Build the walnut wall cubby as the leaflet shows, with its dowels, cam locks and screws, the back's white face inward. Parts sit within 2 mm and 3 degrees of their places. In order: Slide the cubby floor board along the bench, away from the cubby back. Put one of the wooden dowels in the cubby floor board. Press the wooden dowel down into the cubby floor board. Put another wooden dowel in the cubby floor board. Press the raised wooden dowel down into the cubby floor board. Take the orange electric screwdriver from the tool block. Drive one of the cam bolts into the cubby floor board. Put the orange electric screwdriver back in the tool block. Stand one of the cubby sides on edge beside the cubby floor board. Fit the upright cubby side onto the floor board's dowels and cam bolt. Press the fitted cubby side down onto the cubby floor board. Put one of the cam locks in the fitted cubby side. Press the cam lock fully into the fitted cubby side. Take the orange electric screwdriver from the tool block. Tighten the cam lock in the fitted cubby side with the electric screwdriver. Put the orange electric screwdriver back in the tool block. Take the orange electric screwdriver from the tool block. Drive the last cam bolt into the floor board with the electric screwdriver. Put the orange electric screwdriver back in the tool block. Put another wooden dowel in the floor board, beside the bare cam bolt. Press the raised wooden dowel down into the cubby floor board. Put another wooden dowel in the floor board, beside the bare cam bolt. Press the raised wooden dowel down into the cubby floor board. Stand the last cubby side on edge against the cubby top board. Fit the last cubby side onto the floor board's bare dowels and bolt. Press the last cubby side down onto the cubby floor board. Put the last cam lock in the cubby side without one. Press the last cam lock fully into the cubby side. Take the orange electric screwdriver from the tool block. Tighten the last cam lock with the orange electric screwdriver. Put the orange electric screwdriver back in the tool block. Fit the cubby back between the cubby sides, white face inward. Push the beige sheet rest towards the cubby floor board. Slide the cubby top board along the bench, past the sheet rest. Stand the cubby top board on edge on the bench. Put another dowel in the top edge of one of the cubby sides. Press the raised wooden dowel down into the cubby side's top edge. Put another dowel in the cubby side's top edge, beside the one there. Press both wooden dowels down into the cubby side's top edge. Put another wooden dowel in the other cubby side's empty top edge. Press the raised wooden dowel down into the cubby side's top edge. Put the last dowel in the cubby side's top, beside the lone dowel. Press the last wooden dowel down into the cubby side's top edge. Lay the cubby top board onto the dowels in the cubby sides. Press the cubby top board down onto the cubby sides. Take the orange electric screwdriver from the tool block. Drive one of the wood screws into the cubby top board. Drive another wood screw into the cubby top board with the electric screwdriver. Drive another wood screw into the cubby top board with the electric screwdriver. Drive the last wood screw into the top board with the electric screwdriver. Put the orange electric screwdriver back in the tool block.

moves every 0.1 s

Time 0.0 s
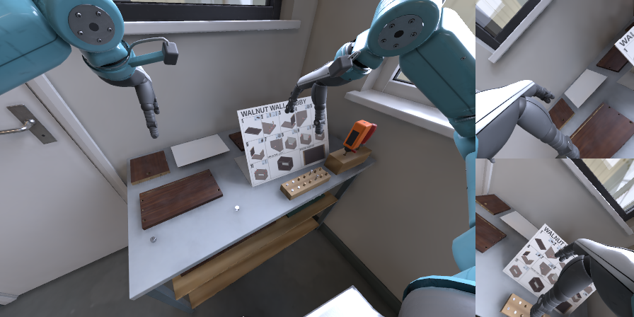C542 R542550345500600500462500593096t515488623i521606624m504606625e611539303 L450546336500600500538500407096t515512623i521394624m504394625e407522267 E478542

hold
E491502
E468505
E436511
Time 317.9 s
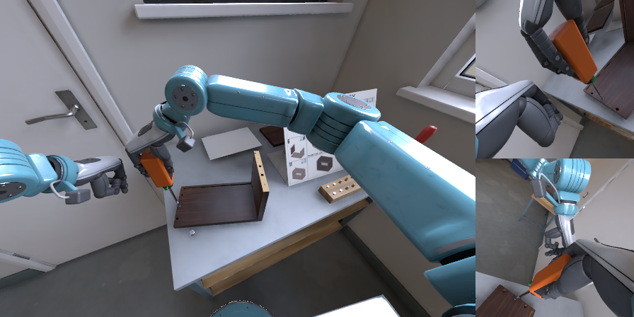C545 R449575315493600500400493494037t509517627i522568629m503569632e547542315 L425588309500600500495500400000t521456580i518454624m506457574e371555236 E488545

hold
R500507501
R500508501
R501509501
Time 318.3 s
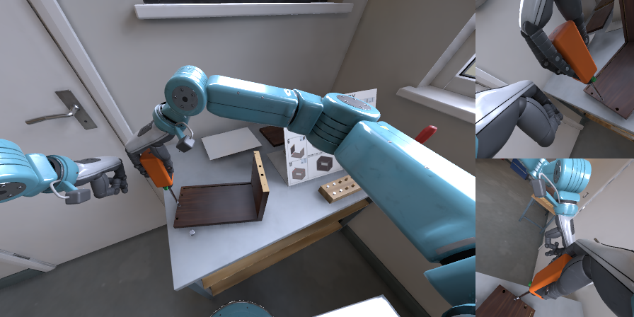C545 R449575315493600500400493494036t508517627i522567629m503569632e547542315 L425588309500600500495500400000t521456580i518454624m506457574e371555236 E488545

R501510502
R501510502
hold
R501510501
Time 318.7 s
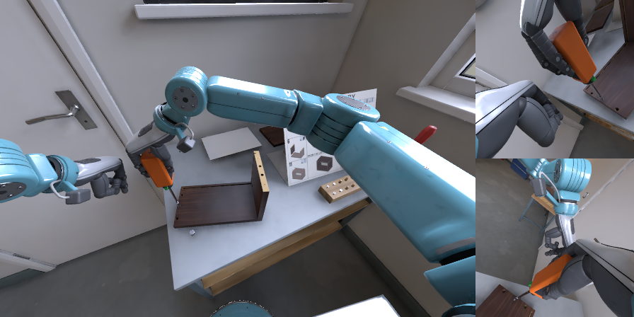C545 R449575315492600500400492493036t507517627i522567629m503570632e547542315 L425588309500600500495500400000t521456580i518454624m506457574e371555236 E488545

R501510501e502501500
R501511501e502501500
hold
hold
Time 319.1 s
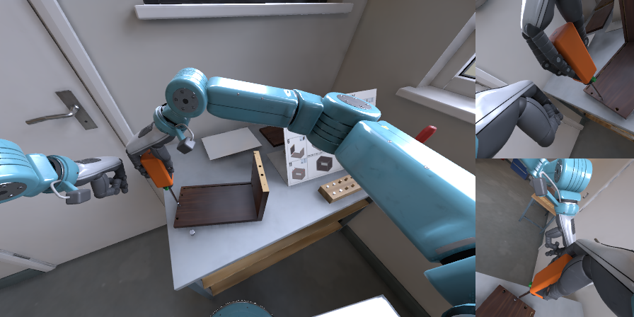C545 R449576315492600500401492493036t506517627i522567629m503570632e547542316 L425588309500600500495500400000t521456580i518454624m506457574e371555236 E488545

R502511502
hold
R501511502
R501511502
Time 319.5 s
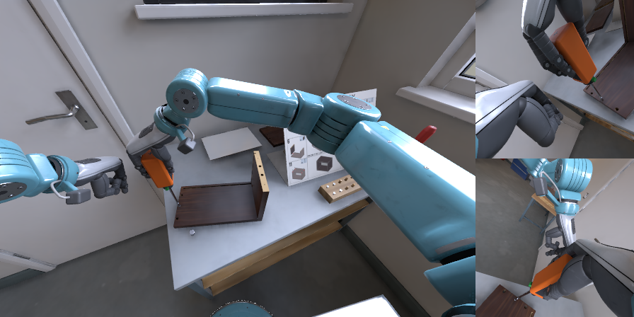C545 R449576315492600500401492493036t506517627i522567629m503570632e547542316 L425588309500600500495500400000t521456580i518454624m506457574e371555236 E488545

hold
hold
hold
hold
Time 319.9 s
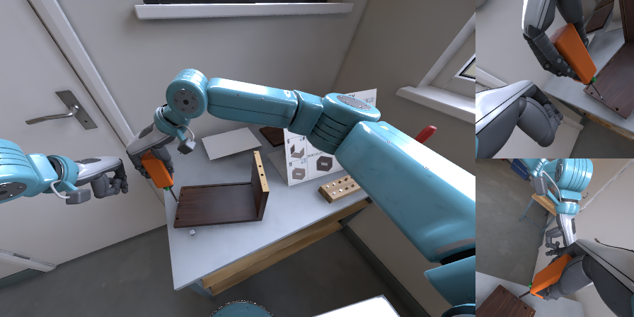C545 R449576315492600500401492493036t505517627i522567629m503570632e547542315 L425588309500600500495500400000t521456580i518454624m506457574e371555236 E488545

hold
hold
hold
hold
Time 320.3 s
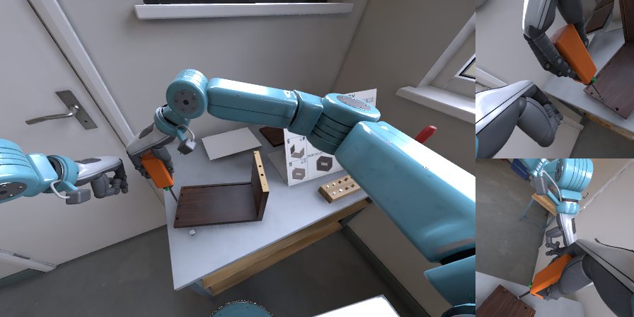C545 R449576315492600500401492493036t505517627i522567629m503570632e547542315 L425588309500600500495500400000t521456580i518454624m506457574e371555236 E488545

hold
hold
hold
hold
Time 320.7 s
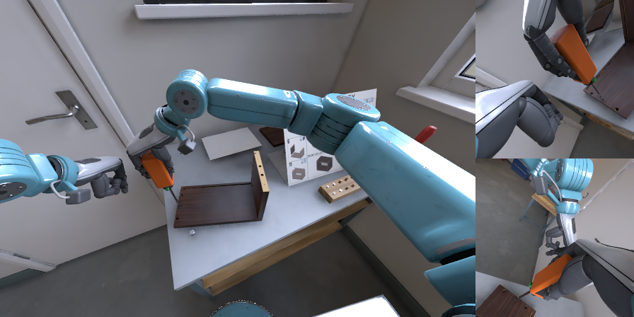C545 R449577315492600500401492493036t505517627i522567629m503570632e547542315 L425588309500600500495500400000t521456580i518454624m506457574e371555236 E488545

hold
hold
E492496
E469487
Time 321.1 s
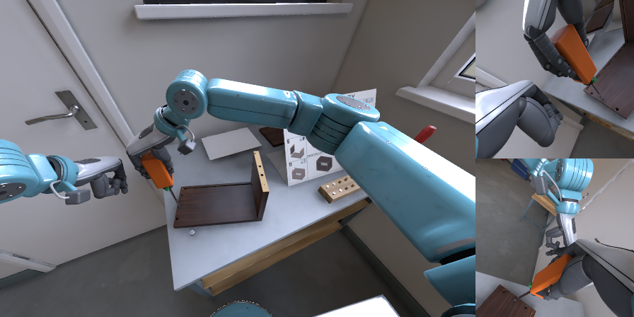C545 R449577314492600500401492492036t505517627i522567629m503570632e547542316 L424588309500600500496500400000t521456580i518454624m506457574e371555235 E488545

E437473
E404460
R501510502 E380450
E370446
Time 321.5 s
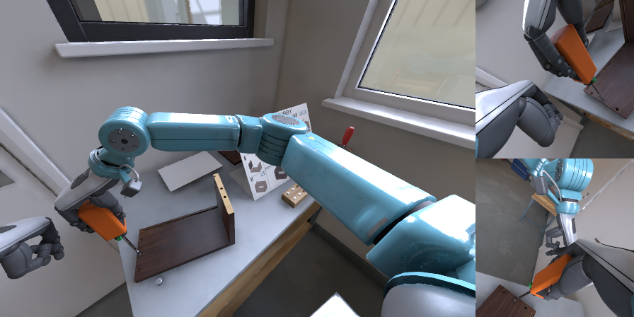C537 R423580290493600497409492459036t505517627i522567629m503570632e515545325 L402591277500600500530500405000t521456580i518454624m506457574e377558189 E468537

E377448
E399457
E433472
hold
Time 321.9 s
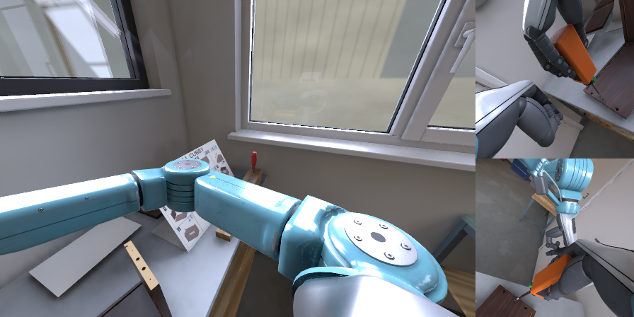C526 R404584250495600494435492424036t504518627i522567629m503570632e473549321 L391595229500600500568500426000t521456580i518454624m506457574e406562139 E443526

hold
hold
hold
hold
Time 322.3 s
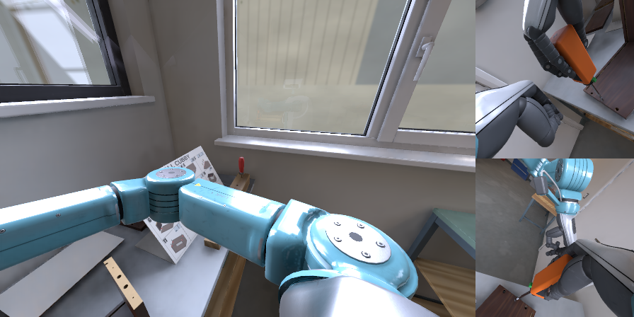C524 R403584243495600494441492419036t504518626i522566629m503571632e465550318 L391596220500600500573500432000t521456580i518454624m506457574e413563132 E438524

hold
R500504502
R500497501500501500500
R500489500
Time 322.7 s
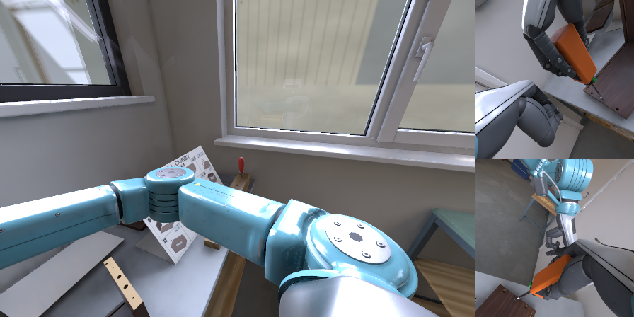C524 R403584243496600494441493419036t505517627i522567629m503570632e466550318 L391596220500600500573500432000t521456580i518454624m506457574e413563132 E438524

R500479502
R499470512501503499500
R498467526503507498500
R497466537504510497500
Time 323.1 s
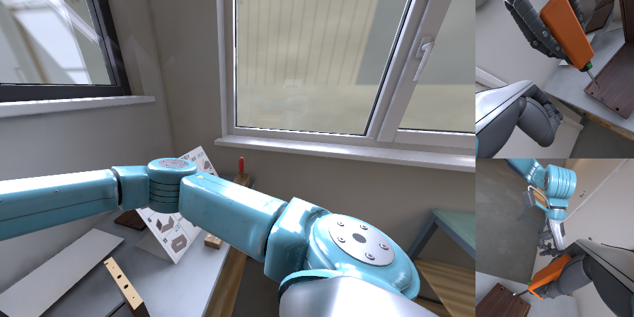C524 R403574248496600496437494422037t512516628i522568629m502568632e467544320 L391596220500600500573500432000t521456580i518454624m506457574e413563132 E438524

R497466541505512496500e511473511
R497466543505512496500e512471510
R497467544505512497500
R498470546505513496500
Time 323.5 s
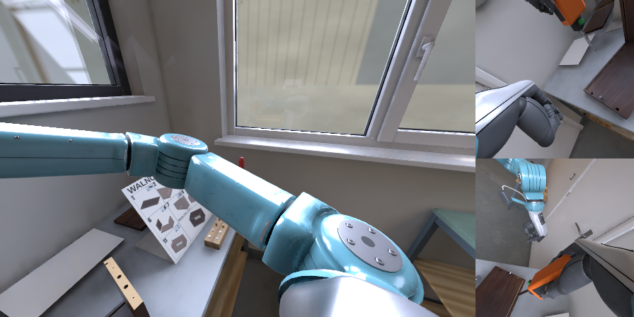C525 R402560266501600503425503434037t512516628i522568629m502568632e472533324 L391596220500600500573500432000t521456580i518454624m506457574e413563132 E438524

R500474548505514496500
R503479549505515495500
R505484551505516495500
R507490553505517495500
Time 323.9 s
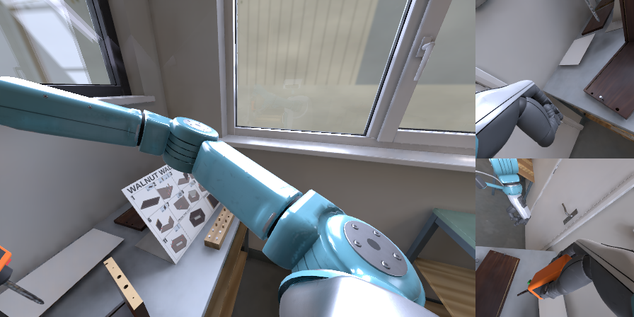C525 R403551287509599508413512452037t512516628i522568629m502568632e477527328 L391596220500600500573500432000t521456580i518454624m506457574e413563132 E438524

R509496553504517495500e517493514
R511499553503517495500e517494514
R513499552503518495500e517496514
R515499551503519495500e516497512
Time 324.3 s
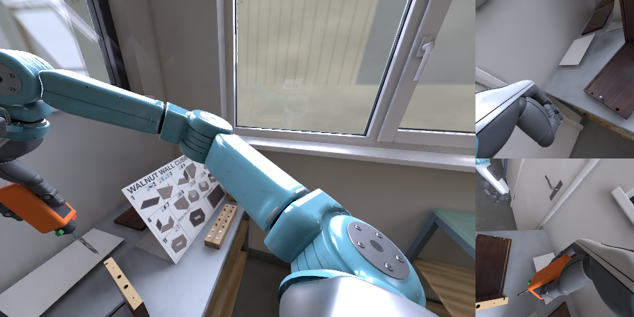C525 R407550310519598509405520477037t512516628i522568629m502568632e484525334 L391596220500600500573500432000t521456580i518454624m506457574e413563132 E438524

R517500550502519495500e517497512
R518500549502518496500
R519498548501518497500
R521499546501519497500
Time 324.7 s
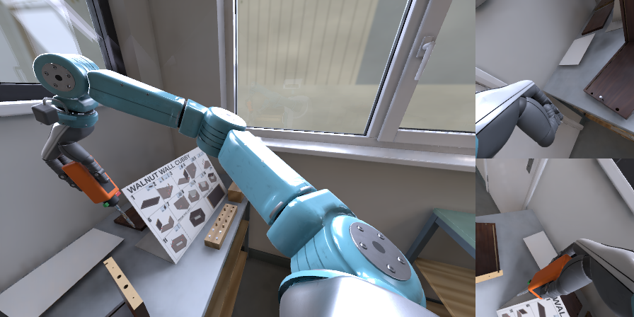C525 R414550328526596506403526500037t512516628i522568629m502568632e491524339 L392596220500600500573500432000t521456580i518454624m506457574e413563132 E438524

R522500545501519497500
R522500544501519498500
R523499544501519498500e519498509 Le500500501
R525499543501519499500e521499509
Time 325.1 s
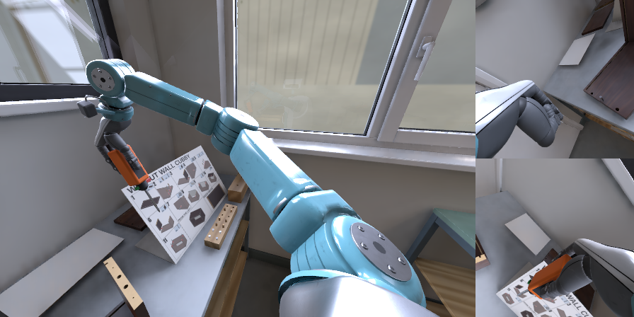C525 R425550349530595498409529530037t512516628i522568629m502568632e499524344 L392596220500600500573500432000t521456580i518454624m506457574e413563132 E438524

R526498541501519500500e520500509
R526500541501519500500e520502508
R527499540501519501500e519502508
R528499540501518501500e519503507
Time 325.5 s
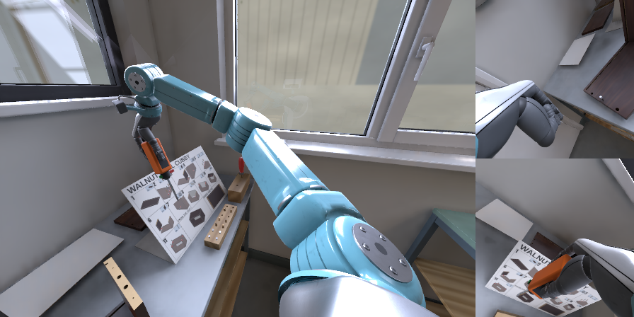C525 R435550367527596490421528555037t512516628i522568629m502568632e507525348 L391596220500600500573500432000t521456580i518454624m506457574e413563132 E438524

R529499539502518501500e519502506
R530499539503519502500e520502506
R531498539503519503500e522501505
R533498538503518503500
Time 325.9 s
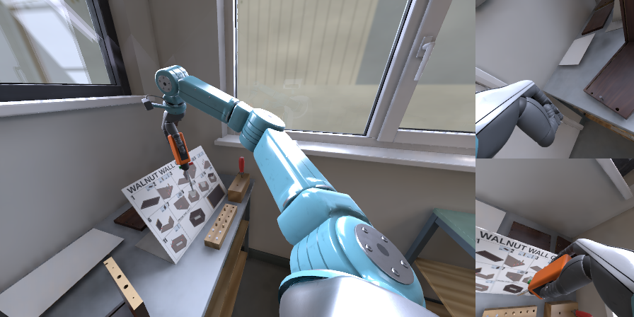C525 R448550383521597486438524575037t512516628i522568629m502568632e516526350 L392596220500600500573500432000t521456580i518454624m506457574e413563132 E438524

R534499537504518503500
R535501537505518503500
R535503537505518503500
R537507535506518504500
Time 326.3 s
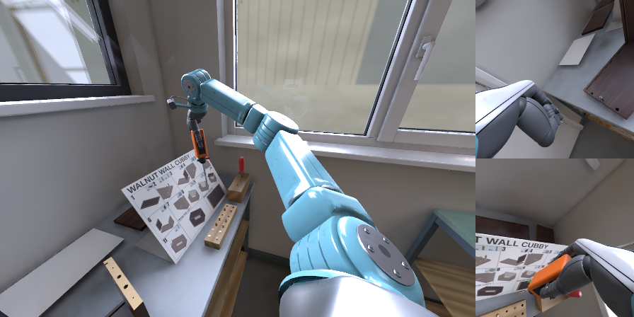C525 R462550399513598487459517590037t512516628i522568629m502568632e525528352 L392596220500600500573500432000t521456580i518454624m506457574e413563132 E438524

R539512534506517504500
R540516532507516503500
R540519531507516502500
R540521529507516503500
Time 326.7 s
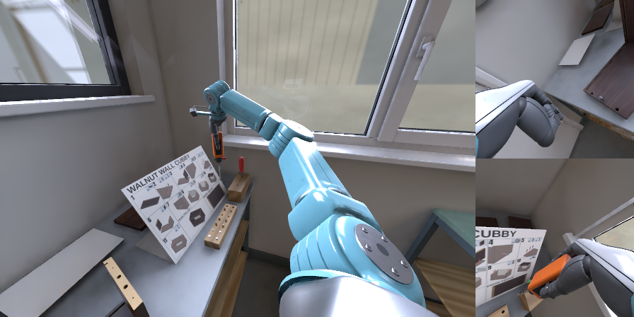C525 R478557414505600495482506598037t512516628i522568629m502568632e536535354 L392596220500600500573500432000t521456580i518454624m506457574e413563132 E438524

R540523528507515503500
R539523526507514503500
R534523524507513502500
R524522516505509501500
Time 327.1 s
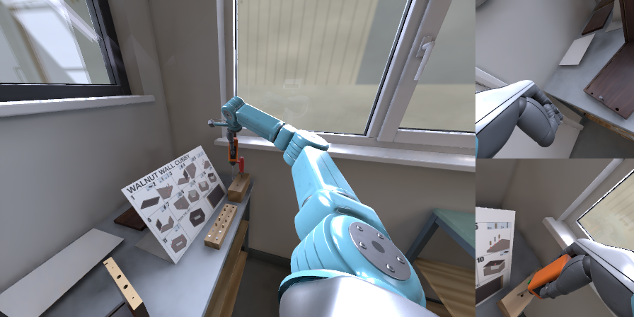C525 R494567426501600504503496600037t512516628i522568629m502568632e547541353 L392596220500600500573500432000t521456580i518454624m506457574e413563132 E438524

R513522508502505501500
R505516503
R501510501500501500500
hold
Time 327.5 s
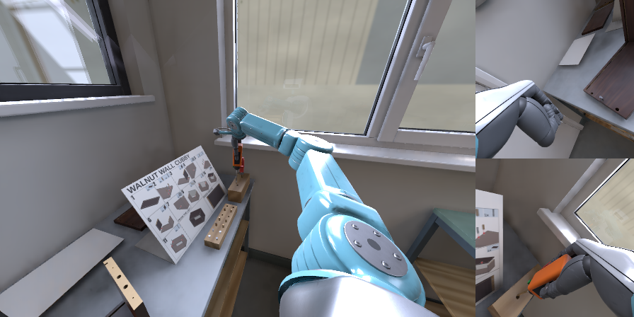C525 R498575428500600506507494600037t512516628i522568629m502568632e550543353 L392596220500600500573500432000t521456580i518454624m506457574e413563132 E438524

R500500499
R500499499
hold
hold
R500500500500501499500
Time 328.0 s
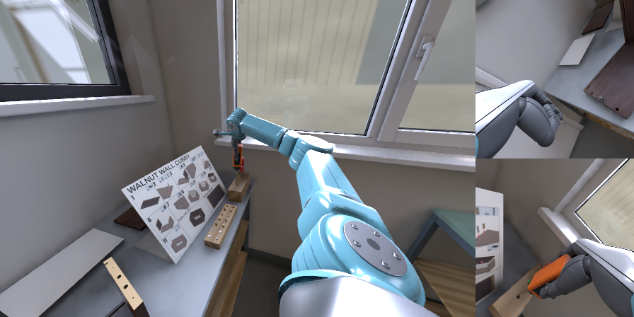C525 R498575428500600506508494600037t512516628i522568629m502568632e550543353 L392596220500600500573500432000t521456580i518454624m506457574e413563132 E438524

R500500500501503498500e498497501
R500501499501504497500
R499502499501503497500
R499507499
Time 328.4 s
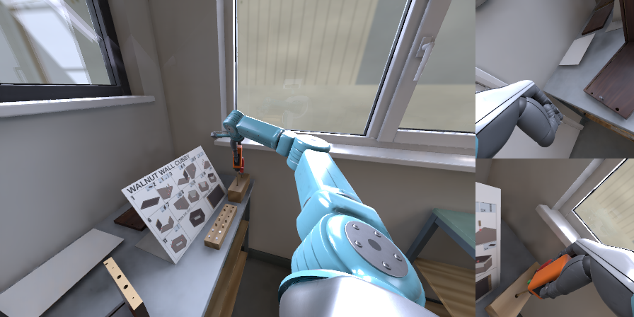C525 R497577428505600507512492599037t512516628i522568629m502568632e548543353 L391596220500600500573500432000t521456580i518454624m506457574e413563132 E438524

R500511500
R501518500500501500500
R501524499
R500526499500500500500
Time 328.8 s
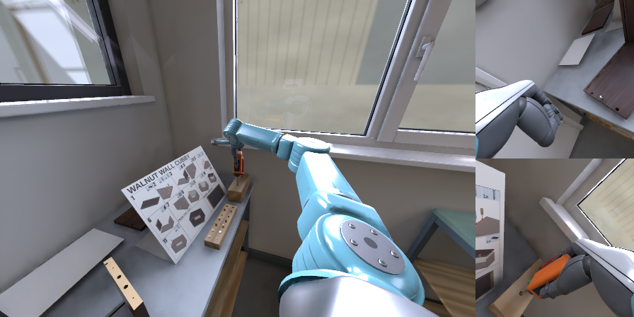C525 R498586428505600507513492599037t512516628i522568629m502568632e549545353 L391596220500600500573500432000t521456580i518454624m506457574e413563132 E438524

R500524500
R500518500
R500511500
R500505500
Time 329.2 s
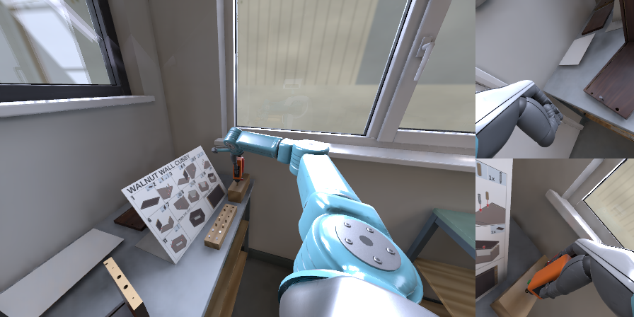C525 R497593428505600507512492599037t512516628i522568629m502568632e549546353 L391596220500600500573500432000t521456580i518454624m506457574e413563132 E438524

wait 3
R500501500t501510499i500495499m500494498
Rt500499500i500499500m500499500
Ri500501500m500501500
Rt500499501i500502500m500502500
Rt500499500i500503499m500503499
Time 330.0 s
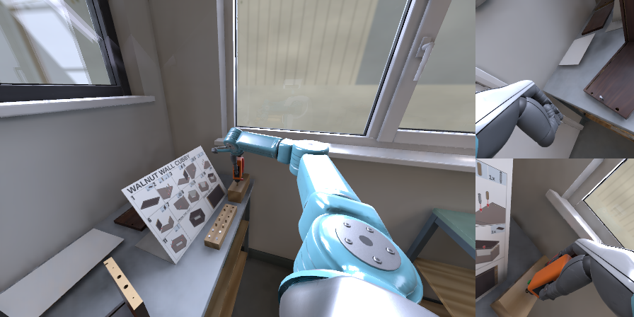C525 R497593428505600507512492599041t512514628i522569629m502570632e549546353 L391596220500600500573500432000t521456580i518454624m506457574e413563132 E438524

Rt500498500i499503499m500503499
Rt501488499i499505498m501504497
Rt502481497i499505498m502504496
Rt503482497i500507498m501506496
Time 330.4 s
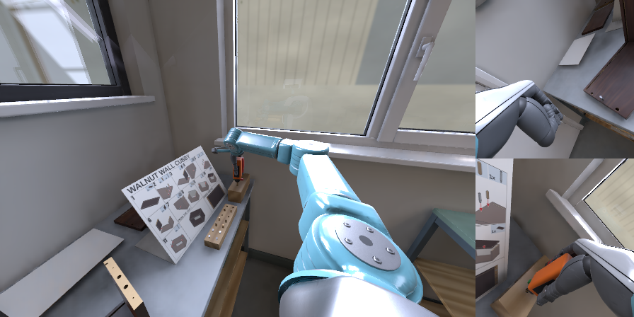C525 R497593428505600507512492599052t512506627i521573627m503573629e549546353 L391596220500600500573500432000t521456580i518454624m506457574e413563132 E438524

Rt502487497i500510499m501509497
Rt501492498i500510499m500511498
hold
Rt500499500m500504500
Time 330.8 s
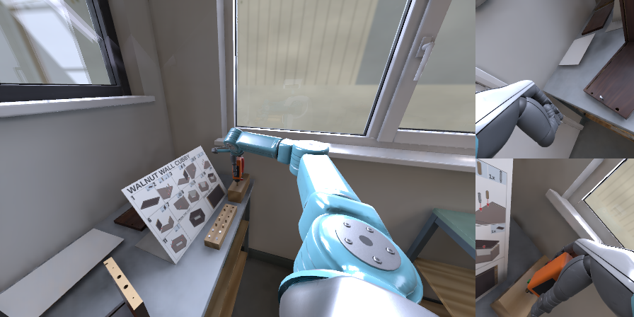C525 R497593428505600507512492599080t515490624i521585625m504585625e549546353 L391596220500600500573500432000t521456580i518454624m506457574e413563132 E438524

Rt500501500
Rt500503501
Rt500503501i500499500m500499500
Rt500504500
Rt500504500
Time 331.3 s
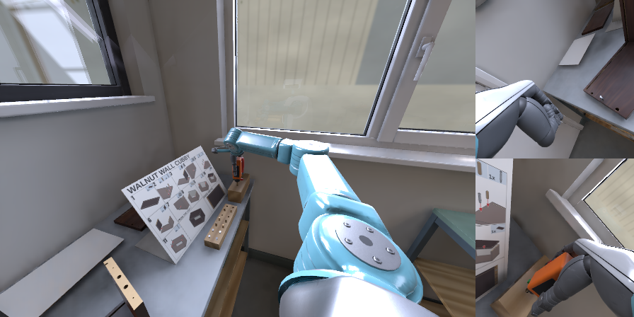C525 R497593428505600507512492599077t515493625i521585625m504586626e549546353 L391596220500600500573500432000t521456580i518454624m506457574e413563132 E438524

Rt500504500
Rt500504500
Rt500504500
Rt500505500
Rt500504500
Rt500504500
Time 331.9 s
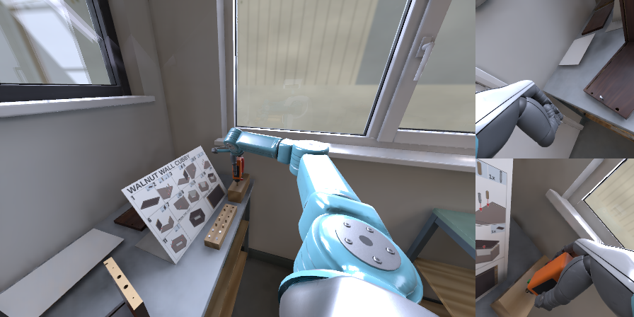C525 R497593428505600507512492599067t515503625i521585625m504585626e549546353 L391596220500600500573500432000t521456580i518454624m506457574e413563132 E438524

Rt500504500
Rt500505500
Rt500504500
Rt500503500
R500496499
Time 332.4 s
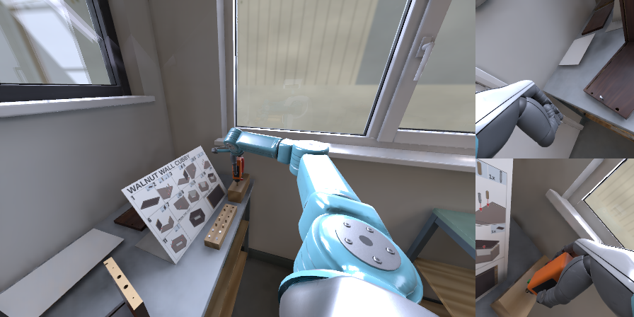C525 R497593428505600507512492599063t515507625i521585625m504585626e549546353 L391596220500600500573500432000t521456580i518454624m506457574e413563132 E438524

R500487499
R499476498
R498466498
R498459497
